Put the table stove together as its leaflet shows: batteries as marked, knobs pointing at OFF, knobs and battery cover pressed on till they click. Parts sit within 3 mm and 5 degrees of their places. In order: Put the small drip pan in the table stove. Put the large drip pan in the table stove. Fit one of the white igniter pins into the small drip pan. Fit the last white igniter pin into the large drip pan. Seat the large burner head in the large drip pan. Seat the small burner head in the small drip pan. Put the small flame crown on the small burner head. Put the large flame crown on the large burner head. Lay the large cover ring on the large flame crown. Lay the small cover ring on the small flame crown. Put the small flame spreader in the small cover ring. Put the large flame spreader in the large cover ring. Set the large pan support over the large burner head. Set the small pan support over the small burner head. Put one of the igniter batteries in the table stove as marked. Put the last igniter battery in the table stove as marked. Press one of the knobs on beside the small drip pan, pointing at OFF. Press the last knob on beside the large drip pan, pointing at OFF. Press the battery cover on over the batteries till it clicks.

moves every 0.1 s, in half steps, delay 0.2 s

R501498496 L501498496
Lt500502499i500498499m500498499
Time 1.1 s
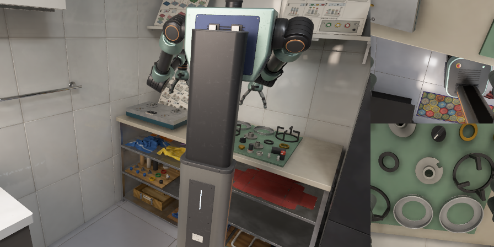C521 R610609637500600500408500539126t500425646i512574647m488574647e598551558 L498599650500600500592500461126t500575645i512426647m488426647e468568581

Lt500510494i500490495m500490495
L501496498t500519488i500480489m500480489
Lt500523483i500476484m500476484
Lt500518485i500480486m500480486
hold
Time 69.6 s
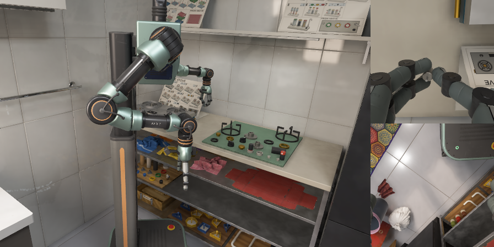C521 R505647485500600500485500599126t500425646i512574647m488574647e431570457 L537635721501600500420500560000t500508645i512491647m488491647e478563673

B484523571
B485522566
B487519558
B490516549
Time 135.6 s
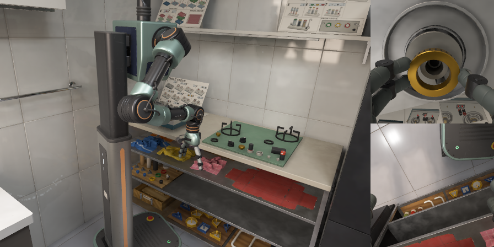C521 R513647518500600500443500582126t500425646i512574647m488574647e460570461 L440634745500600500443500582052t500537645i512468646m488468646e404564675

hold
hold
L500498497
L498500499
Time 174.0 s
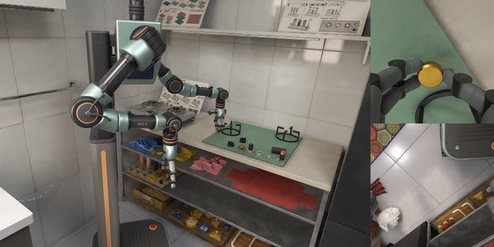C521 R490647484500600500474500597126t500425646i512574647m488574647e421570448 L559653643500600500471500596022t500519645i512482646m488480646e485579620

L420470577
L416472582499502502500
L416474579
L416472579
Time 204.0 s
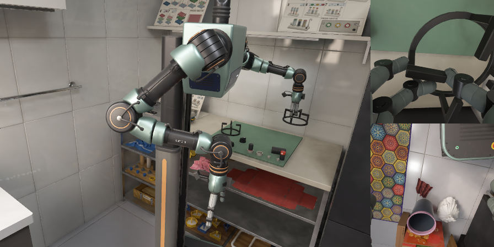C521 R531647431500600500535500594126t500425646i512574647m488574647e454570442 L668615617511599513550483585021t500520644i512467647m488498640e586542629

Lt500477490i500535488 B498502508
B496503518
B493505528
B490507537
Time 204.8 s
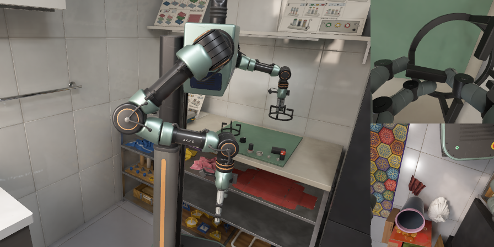C521 R538647438500600500522500597126t500425646i512574647m488574647e459570439 L650615640510599514538483591021t500520644i512467647m488498640e570542640

L498492496 B480512574
B480513578
B479514583
B478514584
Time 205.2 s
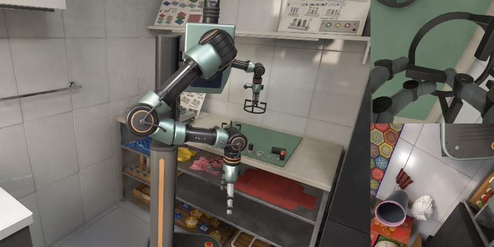C521 R546647450500600500502500600126t500425646i512574647m488574647e468570435 L615615670507598517519482596021t500520645i512467647m488498640e538542654

B477514585
B477514586
B478514585
B479514583
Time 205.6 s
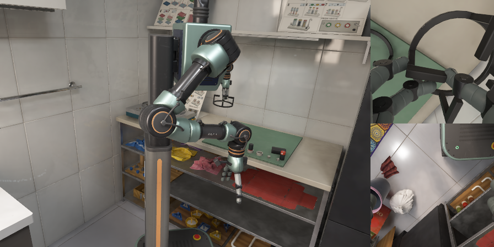C521 R552647467500600500478500598126t500425646i512574647m488574647e481570434 L567615697503598518495482598021t500521645i512467647m488498640e496542662

B480513579
B481512574
B482512568
B484511562
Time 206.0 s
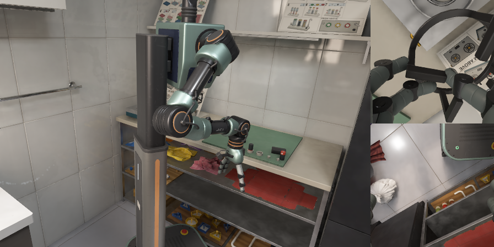C521 R555647484500600500456500590126t500425646i512574647m488574647e493570435 L515615711499598518473482595021t500521645i512467647m488498640e454542661

B486510556
B488508547
B490506537
B492505529
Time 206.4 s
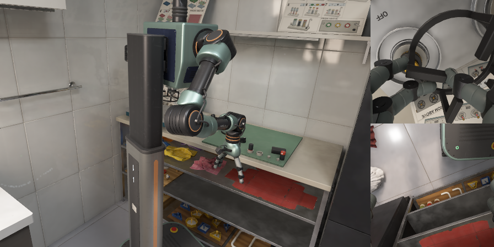C521 R553647496500600500441500581126t500425646i512574647m488574647e502570438 L475615713496598517457482588021t500521645i512467647m488498640e422542652

B495503518
L502494497 B498502509
Lt500478491i500536487
hold
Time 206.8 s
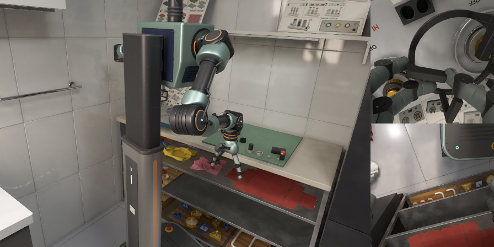C521 R552647501500600500435500576126t500425646i512574647m488574647e506570439 L458615712494598517450482585021t500521645i512467647m488498640e408542646

hold
hold
hold
L497494500
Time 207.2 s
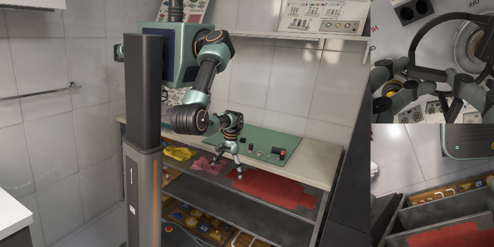C521 R553647501500600500435500576126t500425646i512574647m488574647e506570440 L458615712494598517450482585022t500521645i512467647m488498640e407542646

L495494504
L490494513502502501500
L483494522502504501500
L475494536503506500500
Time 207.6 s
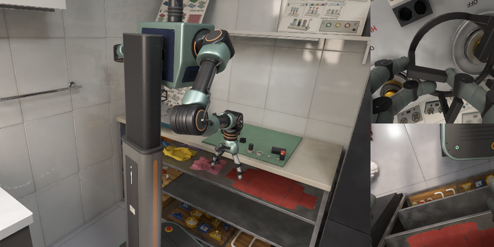C521 R553647501500600500435500576126t500425646i512574647m488574647e506570440 L457615713494598517450482585022t500521645i512467647m488498640e407542646

L467496548503508500500
L463496557502510501500
L463498557502510501500
L465498554503508500500
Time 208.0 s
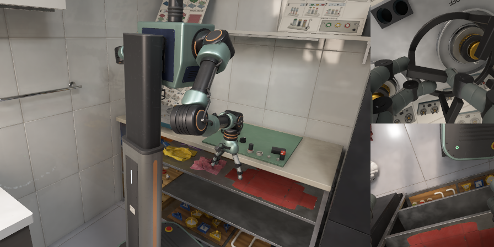C521 R553647501500600500435500576126t500425646i512574647m488574647e506570440 L452615722495598517454483587022t500521645i512467647m488498640e409545647

L469502544503506500500
L477508530502506501500
L487518518
L493532510
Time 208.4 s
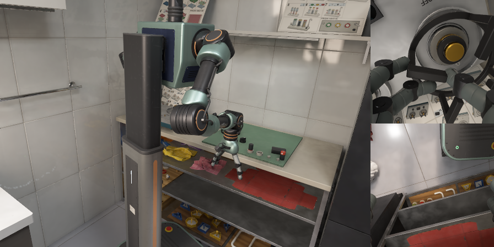C521 R553647501500600500435500576126t500425646i512574647m488574647e506570440 L445617732497599517459484590022t500521645i512467647m488498640e416551648

L498544503504500501500
L500542497
L500528497
L500510497
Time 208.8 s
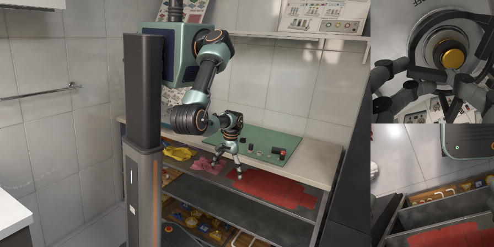C521 R553647501500600500435500576126t500425646i512574647m488574647e506570439 L443625734497599517460483590022t500521645i512467647m488498640e422556649

hold
hold
hold
hold
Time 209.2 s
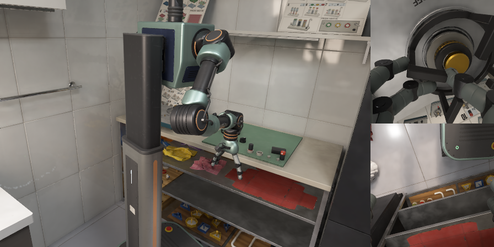C521 R553647501500600500435500576126t500425646i512574647m488574647e506570440 L443629734497598517460483590022t500521645i512467647m488498640e424558648

hold
L500492500
hold
L500492497
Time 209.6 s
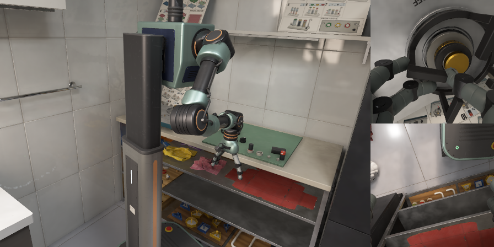C521 R553647501500600500435500576126t500425646i512574647m488574647e506570440 L443628734497598517460483590022t500521645i512467647m488498640e424558648

hold
hold
hold
L500496497
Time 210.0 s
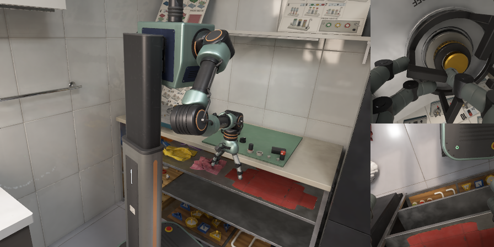C521 R553647501500600500435500576126t500425646i512574647m488574647e506570440 L443628735497598517460483590022t500521645i512467647m488498640e424558649

L500500497
L500502497
L500502497
L500502497
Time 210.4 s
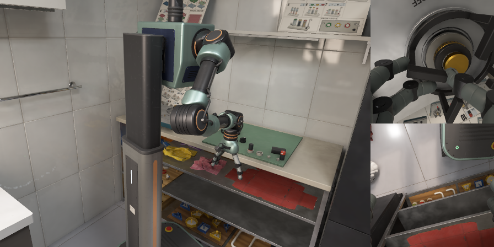C521 R553647501500600500435500576126t500425646i512574647m488574647e506570440 L443629735497598517460483590022t500521645i512467647m488498640e424558649

L502504497
L502504497
L502504497502502501500
L501502498
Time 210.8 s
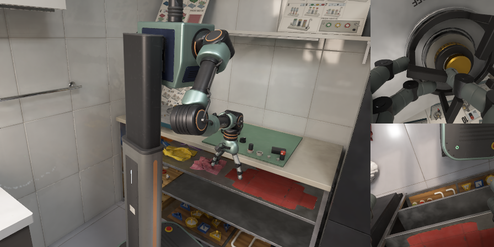C521 R553647501500600500435500576126t500425646i512574647m488574647e506570440 L443631735497598517460483590022t500521645i512467647m488498640e425559648

L501502498
L500502497
L498504496
L496504495
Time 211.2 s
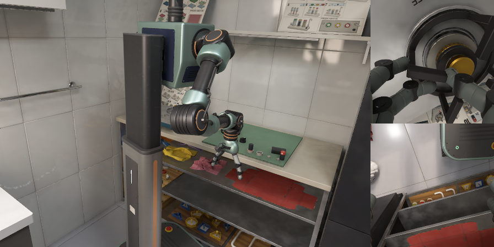C521 R553647501500600500435500576126t500425646i512574647m488574647e506570440 L443633735497598517461483591022t500521645i512467647m488498640e427560649

L496502495
hold
L501496496
hold
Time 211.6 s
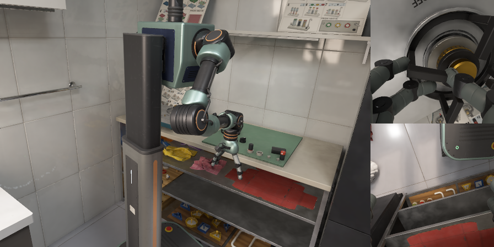C521 R553647501500600500435500576126t500425646i512574647m488574647e506570440 L443635734497598517461483591022t500521645i512468647m488498640e427560648

L500496497
L500498497500500500500t500482493i500527492
L500496497t500494498i500510498
L501490498t500501500i500499500m500499500
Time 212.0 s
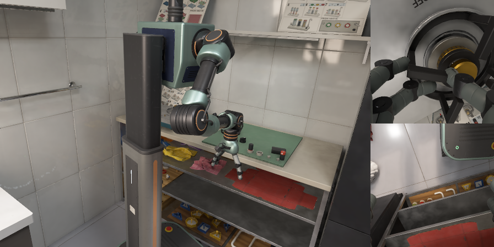C521 R553647501500600500435500576126t500425646i512574647m488574647e506570440 L443635734497598517461483591022t500522645i512468647m488498640e427560648

L500478497t500502500i500498500m500498500
L501466496501498498500t500503500i500497500m500496501
L505454486500490500500t500504500i500497500m500495501
L515450476500478500500t500513500i500490500m500476505
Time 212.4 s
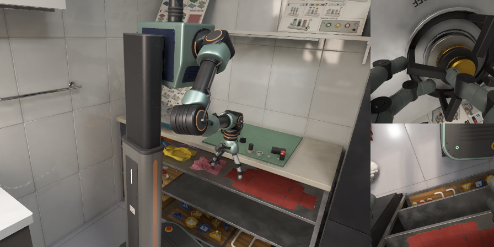C521 R553647501500600500435500576126t500425646i512574647m488574647e506570440 L443632734497599517461483591026t500524646i512465647m488497640e427560648

L531462456500458500500t500519500i500483500m500468506
L546482435500440500500i500488500m500468505
L556496422498426499500i500495499m500479502
L561502421498420499500i500502499
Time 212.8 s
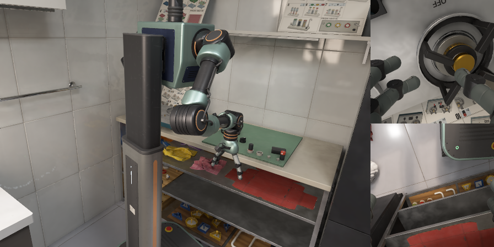C521 R553647501500600500435500576126t500425646i512574647m488574647e506570440 L447625728493598516443483580058t500538646i512453647m488473645e420556647

L564506421498418499500i500505500m500495500
L566506425498420499500i500505500
L568508426498418499500m500498500
L570508430498418499500
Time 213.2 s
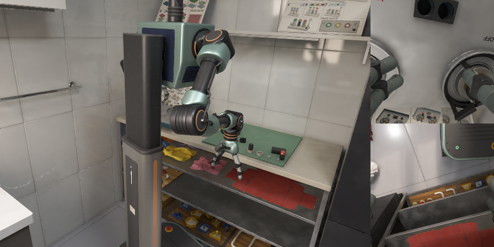C521 R553647501500600500435500576126t500425646i512574647m488574647e506570440 L459625712486599510409483538071t500544646i512454647m488458646e419561643

L574510431500418500500
L575510433500418500500
L575510436500420500500
L575510439501420498500
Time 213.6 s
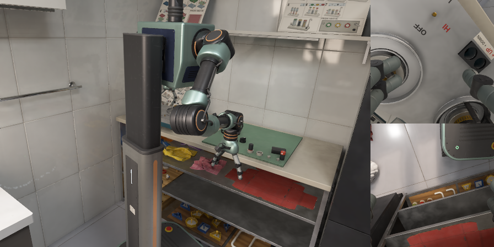C521 R553647501500600500435500576126t500425646i512574647m488574647e506570440 L474628698483599501403484482071t500544646i512456647m488457646e428571640

L577510443501420498500
L579510444498420499500
L581510448498420499500
L585512449501418498500
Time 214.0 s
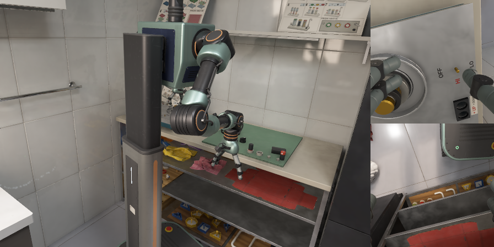C521 R553647501500600500435500576126t500425646i512574647m488574647e506570440 L490630685486599493428485432071t500544646i512456647m488457646e441580634

L585510453503420500500
L588510456500420500500
L591510458500418500500
L590510463501420498500
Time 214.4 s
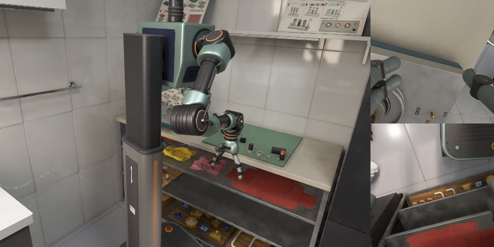C521 R553647501500600500435500576126t500425646i512574647m488574647e506570440 L508633675493599487476485404071t500544646i512456647m488457646e454585629

L589510464501420498500
L591510468501418498500
L592512471500418500500
L594510475502420501500
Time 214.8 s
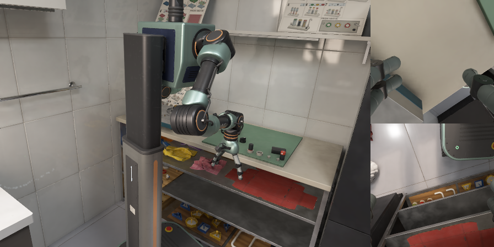C521 R553647501500600500435500576126t500425646i512574647m488574647e506570440 L527635668501599485532485406071t500544646i512456647m488457646e467587623

L595510476502418501500
L594510481503420500500
L595510483501420498500
L594508485501420498500
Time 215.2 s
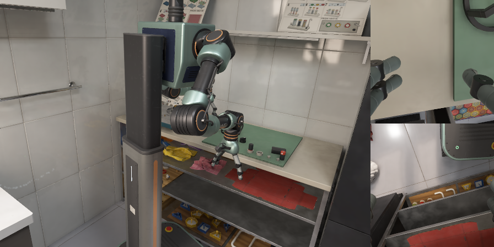C521 R553647501500600500435500576126t500425646i512574647m488574647e506570440 L547638663508599488578486439071t500544646i512456647m488457646e481586618

L594508488501422498500
L584508491500430500500
L564506495500446500500
L542502497501462498500
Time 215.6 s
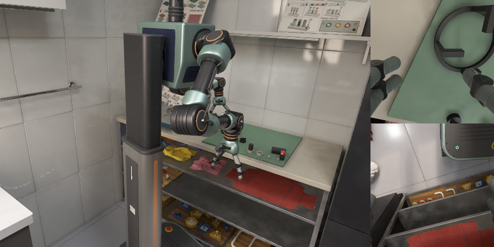C521 R553647501500600500435500576126t500425646i512574647m488574647e506570440 L566640660513599495598487489071t500544646i512456647m488457646e495581614

L521500498501480498500
hold
hold
hold
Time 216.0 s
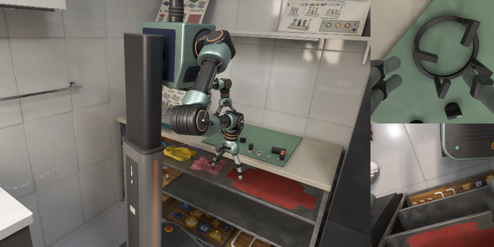C521 R553647501500600500435500576126t500425646i512574647m488574647e506570440 L575641660514599498598487512071t500544646i512456647m488457646e502575615

hold
hold
L497500500
L496500502
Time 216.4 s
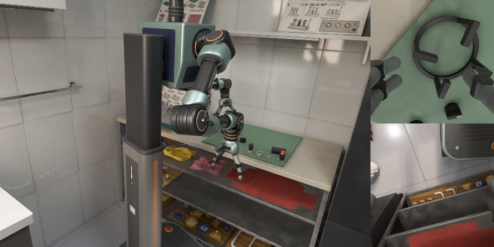C521 R553647501500600500435500576126t500425646i512574647m488574647e506570440 L575641660514599498598486512071t500544646i512456647m488457646e502575615

hold
L497498500
hold
hold
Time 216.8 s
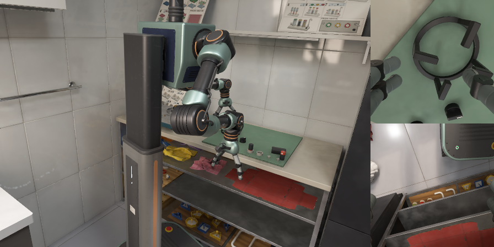C521 R553647501500600500435500576126t500425646i512574647m488574647e506570440 L574642660514599498598486512071t500544646i512456647m488457646e502575615

L496526502500502500500t500492500i500508500m500509500
L493550502t500488500i500512500m500512500
L493548502500502500500t500488500i500512500m500512500
L497530500t500488500i500512500m500512500
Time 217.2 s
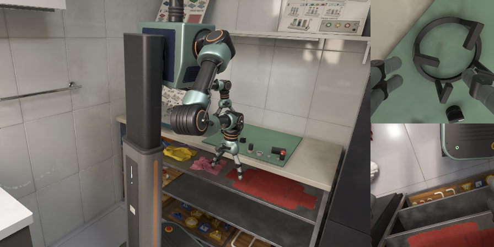C521 R553647501500600500435500576126t500425646i512574647m488574647e506570440 L574645660514599498599487511064t500541646i512460647m488460646e502574616

L498514499t500488500i500512500m500512500
Lt500488500i500512500m500512500
Lt500487500i500512500m500512500
Lt500488500i500499500m500512500
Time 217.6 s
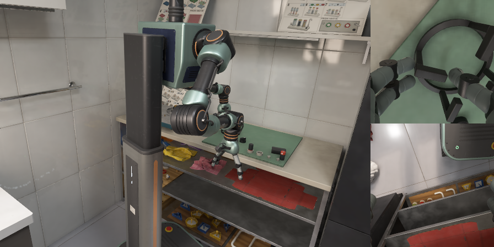C521 R553647501500600500435500576126t500425646i512574647m488574647e506570440 L574651661514599498599487510035t500526646i512474647m488475647e503573617

Lt500494498i500506498m500502499
Lt500484492i500516494m500507496
Lt500476487i500528490m500513493
Lt500474486i500529489m500515493
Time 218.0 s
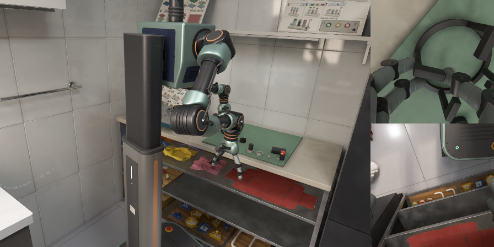C521 R553647501500600500435500576126t500425646i512574647m488574647e506570440 L574651661514599498599487510024t500520647i512473648m488485646e503573617

Lt500473487i500531489m500513495
Lt500474487m500507498
Li500532488m500503499
hold
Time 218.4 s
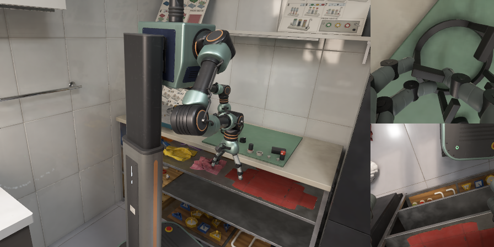C521 R553647501500600500435500576126t500425646i512574647m488574647e506570440 L574651661513599498599487510014t500517645i512473647m488500639e503573617

hold
L500492500
L500486500
L500480500501500498500
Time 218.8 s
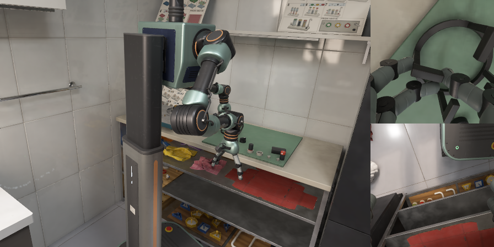C521 R553647501500600500435500576126t500425646i512574647m488574647e506570440 L574651661513599498599487510013t500517644i512472647m488501638e503573617

L499474502
L495464504501506498500
L492452511500512497500t500477488i500534487m500499501
L485450524500522497500
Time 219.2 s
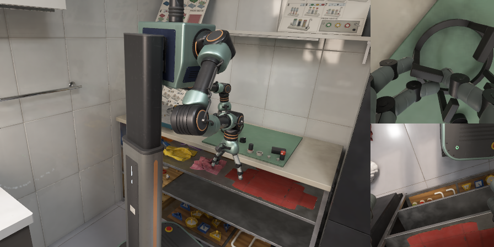C521 R553647501500600500435500576126t500425646i512574647m488574647e506570440 L574649661513599498599487510012t500516644i512472648m488502638e503573616

L478456536500532500500
L471462548500546500500
L463462560498558499500
L454462568498568499500
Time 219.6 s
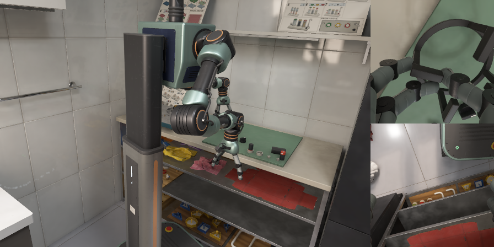C521 R553647501500600500435500576126t500425646i512574647m488574647e506570440 L571640666512599496599487492013t500516644i512472648m488501639e501574619

L447462571500572497500
L442462571500576497500
L440462567498576499500
L435460567500578500500
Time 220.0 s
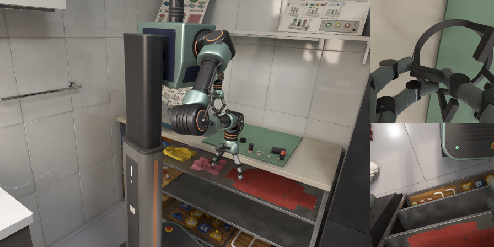C521 R553647501500600500435500576126t500425646i512574647m488574647e506570440 L561633680510599490584487447013t500516644i512472648m488501639e499567630

L433462563500578500500
L430464557500578500500
L425462554500578500500
L421462549500578500500
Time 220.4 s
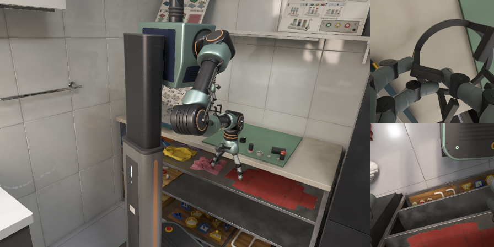C521 R553647501500600500435500576126t500425646i512574647m488574647e506570439 L548626694503599487544487411013t500516644i512472648m488501639e496559640

L421462543500578500500
L417466538500578500500
L415474534499576502500
L413480530499578502500
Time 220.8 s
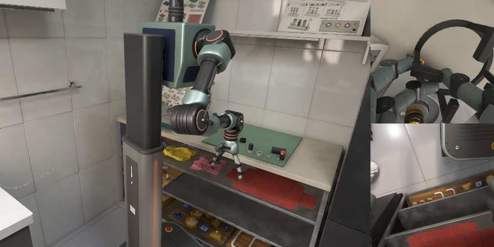C521 R553647501500600500435500576126t500425646i512574647m488574647e506570439 L532619705495599488490487401013t500516644i512472648m488501639e490556646

L412486524499578502500
L414492521499574502500
L421494516499568502500
L434494511499556502500
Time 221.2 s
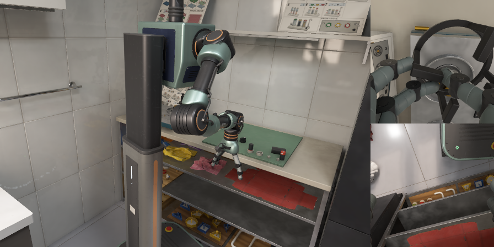C521 R553647501500600500435500576126t500425646i512574647m488574647e506570439 L515617711489599492440487421013t500516644i512472648m488501639e480561648

L445496507499546502500
L463504502499532502500
L474514501499520502500
L488532499499510502500
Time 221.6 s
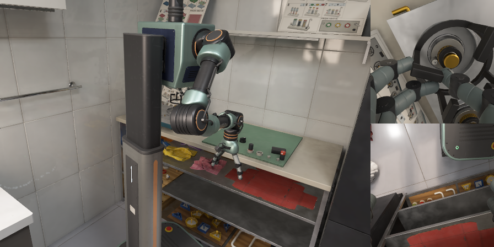C521 R553647501500600500435500576126t500425646i512574647m488574647e506570440 L502617714487599496415487449013t500516644i512472648m488501639e469565649

L494546498t500478489i500535486
L500546497502502501500
L500532497
L498514496
